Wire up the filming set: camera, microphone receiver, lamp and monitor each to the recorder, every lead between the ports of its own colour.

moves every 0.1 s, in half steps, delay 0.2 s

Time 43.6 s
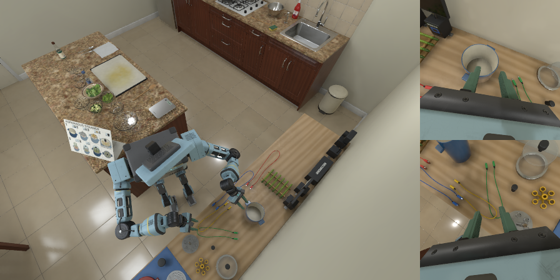C559 R473864307558581498496500400040e367837296 L556863338559566454439500421041e538859432

B501487547
B501484558
B502481566
B502480572
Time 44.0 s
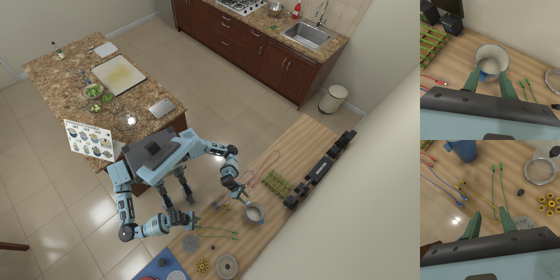C559 R479864312558581503505500400040e375837291 L559864350563566460446500416041e533859441

B502479575
B502479575
B502480571
B502483565
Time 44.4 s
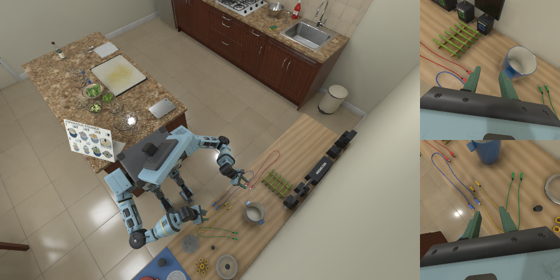C559 R492864327556581517528500404040e398837281 L561863382571566475467500405041e511859468

B501485556
B501488544
B501491531
B500495517
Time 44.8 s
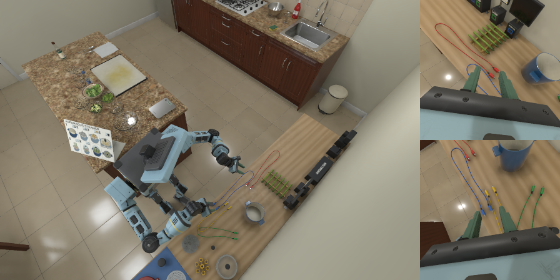C559 R499864339552581526544500410040e412837278 L558863405574566488484500401041e498859479

hold
hold
hold
hold
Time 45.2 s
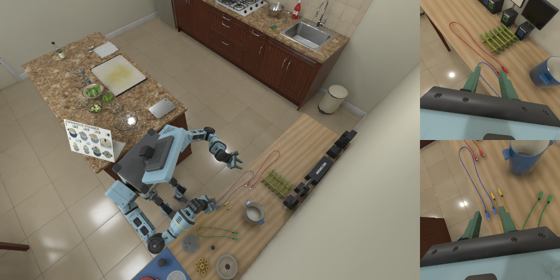C559 R501864343551581529549500413040e418837278 L555863413574566492490500401041e491859483

hold
R508508502500498500500 L500504496502512508500
R516518508500496500500 L500508492504526518500
R522530512500492500500 L500512490506538526500
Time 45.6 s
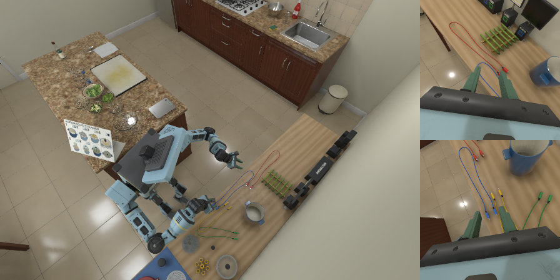C559 R502864343551581529549500413040e418837278 L555864412574567492489500401041e492858483

R528536512500490500500 L500516488510544530500
R530536512500490500500 L498516488514548532500
R530534512500492498500 L496516490516548532500
R528536512500492498500 L498514492518548530500
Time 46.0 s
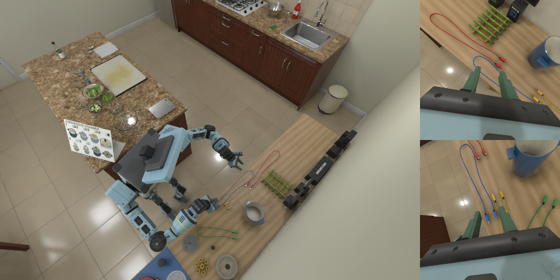C559 R506870345549581531553500415040e420839281 L556866411558579479465500406041e493854485

R528536512500492500500 L498514492522550528500
R528534512500492500500 L498512494524550524500
R528534512500492498500 L498512496526548522500
R524536510500492498500 L498512496528548520500
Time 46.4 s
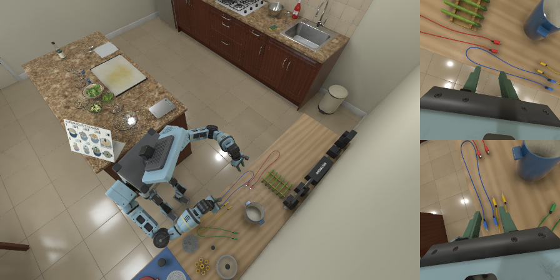C559 R512878348547581534559500419040e423842286 L555869409530592474434500425041e499850481

R522534508500494500500 L500512498530548518500e536460458
R520534508500494500500 L502512498532548516500e536444466
R518532508 L504510502532548512500e532442466
R516534506500496500500 L504510502534548510500e528448462
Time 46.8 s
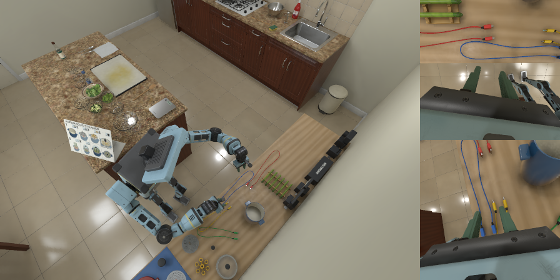C559 R517885351545581537563500422040e426845291 L555872408507599487412500453041e506844472

R514532506 L506508502534548506500e524448462
R510534504500498500500 L508510500534548502500e522452462
R510530502 L510508500534548500500e518452464
R506532502 L510510502536548498500e514454464
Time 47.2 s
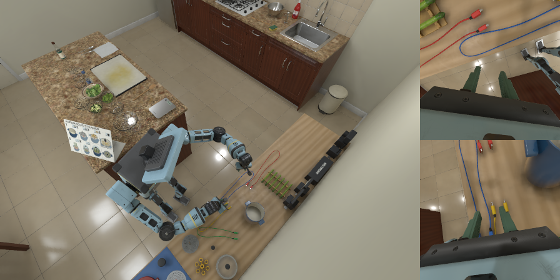C559 R521892352544581539566501424040e428847296 L556874408498599511401500487041e512832464

R506528504 L512506500536548494500e510462466
R504526502 L514506500534548490500
R504522500 L512508498532546488500
R504510500 L512502498524538488500
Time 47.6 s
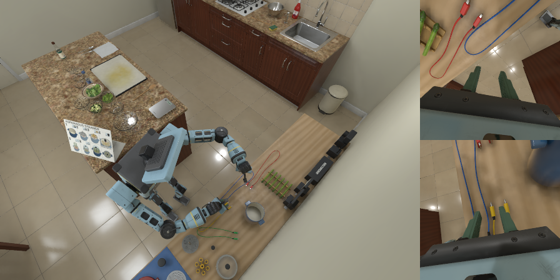C559 R523900353544581539566500425040e429851299 L559875408511592537404500527041e516822455

L508502498516526492500
L504502500508514496500
hold
hold
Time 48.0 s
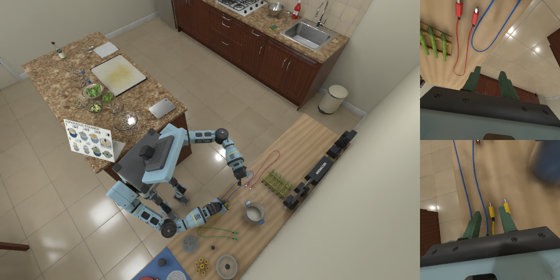C559 R523902353544581539566500425040e429851300 L561876408526585547413500549041e516822453

R500500500500500500494
R502504500
R502508502
R502512502500500500494
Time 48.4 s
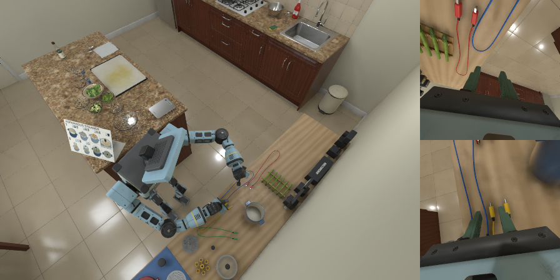C559 R523902353544581539566500425034e429851300 L561876408528584547414500551041e516822453

R504512502
R504510502500500500495
R504510502
R504512500
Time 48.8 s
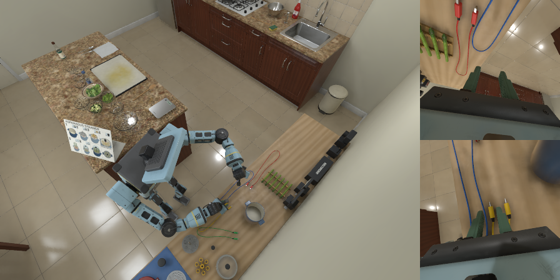C559 R524904354544581539566500425028e429852302 L561876408528584547414500551041e516822453

R502512502
R502510502
R502510500
R500510500
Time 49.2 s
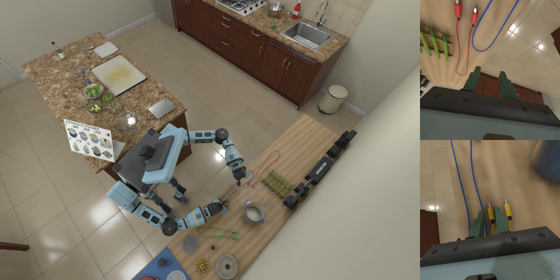C559 R525906354544581539566500425023e430853303 L561876408528584547414500551041e516822453

R500512500
R500510500
R500510500
R500500500
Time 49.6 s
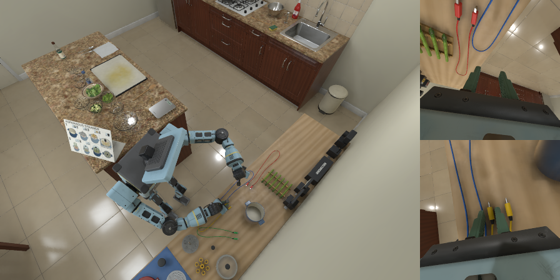C559 R525908354544581539566500425023e430853304 L561876408528584547414500551041e516822453

hold
hold
hold
hold
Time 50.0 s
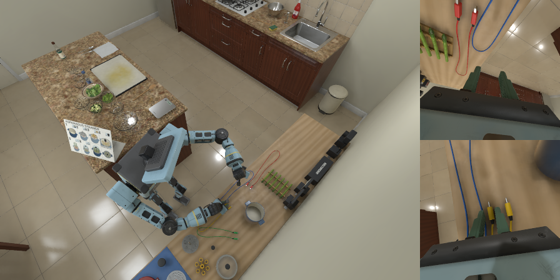C559 R525908354544581539566500425023e430853304 L561876408528584547414500551041e516822453

hold
R500502500500498500477
hold
hold
hold
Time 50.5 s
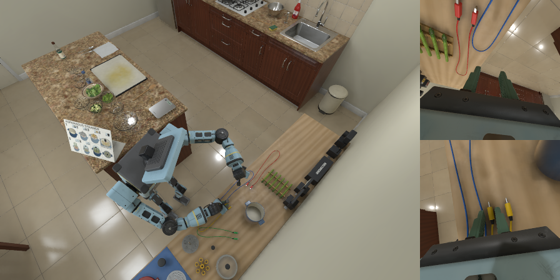C559 R525908354544581539566500425020e430853304 L561876408528584547414500551041e516822453

hold
hold
R502482498
R498460496
R486438484500502500500
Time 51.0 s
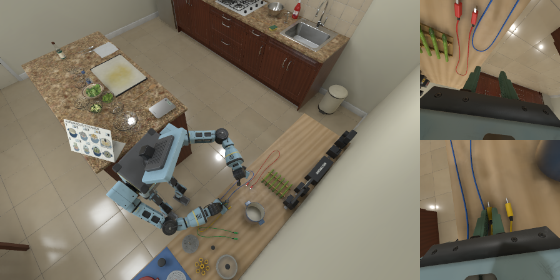C559 R525908354544581540567501425011e430853304 L561876408528584547414500551041e516822453

R470434464500506500500 L498500496
R455440440500508500500 L488504476500504500500
R441450423500508500500 L476512450500508500500e504498466
R433456415502510500500 L463518426500512500500e505494448
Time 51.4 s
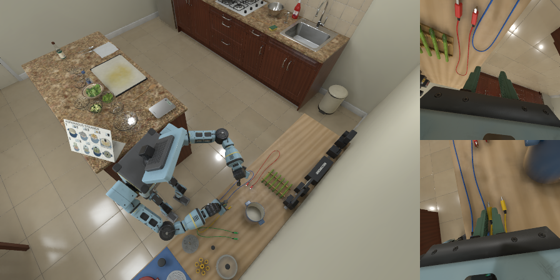C559 R520896349545581538564500423011e427849296 L561876408528584547414500551041e516822453

R433460413502510500500 L457518412500514500500e503500434
R433458413500510500500 L453518404500516500500e499498424
R431460413500510502500 L453522404500516500500e495494420
R431460411500510502500 L455520404500514500500e491500420
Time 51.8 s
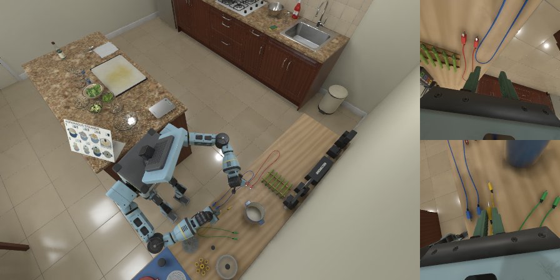C559 R507886330548580534558500419011e413847279 L553880391532584544419500559041e517822443

R433462415500510500500 L453522406500514500500e487512418
R447470433500508500500 L453524406500514500500
R464476454500506500500 L457522408498514500500
R484490476 L461534418500512500500
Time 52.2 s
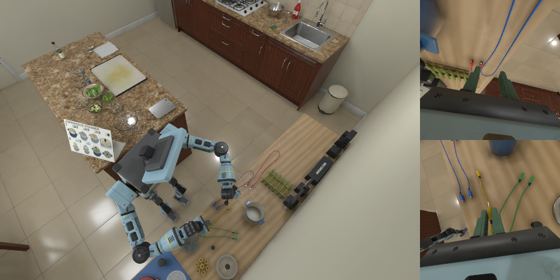C559 R491877311551581530551500414011e393841264 L542885368537584540427500568041e514823421

R496498492 L465542428500510500500
L473548442
L478552456498504500500
R500500502 L484548470
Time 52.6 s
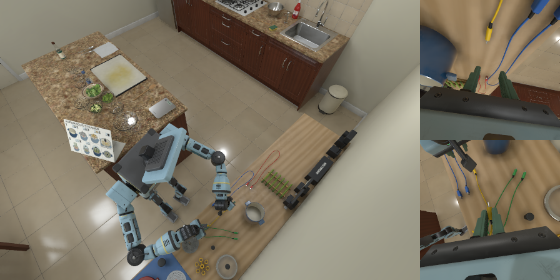C559 R489876308551581529550500414011e390840263 L534893352540584538432500573041e508828406

L490538480
L494522490
L498510496
hold
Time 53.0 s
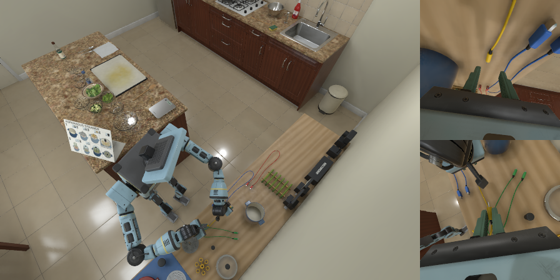C559 R489876308551581529550500414011e390840263 L532901348540584537432500574041e504832401

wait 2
L500502498500500500493
L502506498
L502510496500502500490
L502510496
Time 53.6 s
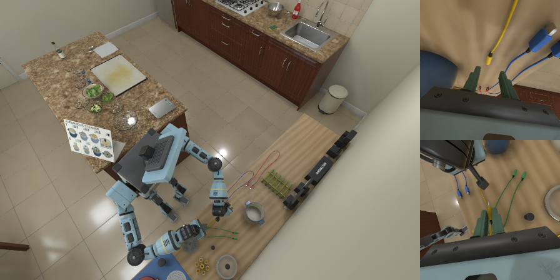C559 R489876308551581529550500414011e390840263 L532902347540584537432500574034e503833400

L502510496
L502512496500500500495
L502512496
L502512498
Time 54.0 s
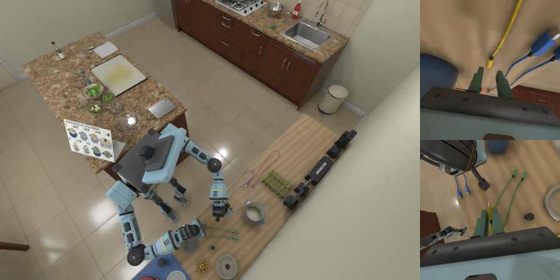C559 R489876308551581529550500414011e390840263 L532904346541584536433500574029e502834400

L502510498500502500500
L500510498
L500510498
L500512498
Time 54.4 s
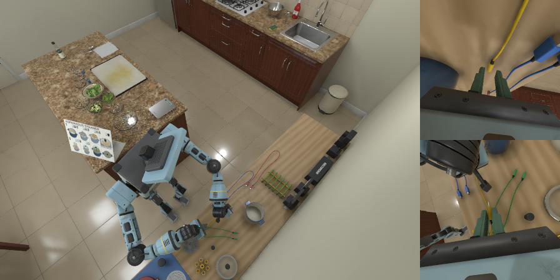C559 R489876308551581529550500414011e390840263 L532906346541584536433500575024e501836399

L500512500
L500510500
L502508500
L500508500
